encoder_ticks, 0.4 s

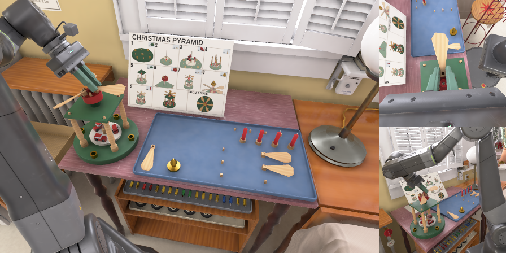R joints -60 24 79 -26 100 128, 386 264 247, 19 -54 -82, -93 -38 3, 12. Torso joints 310. Base. Camera 61 -282 643, 60 38 -70, 54 -84 1
1360,2317,2951,1755,3188,3509,12,310,0,0,2048

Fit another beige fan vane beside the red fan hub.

1360,2319,2959,1755,3179,3513,9,310,0,0,2048
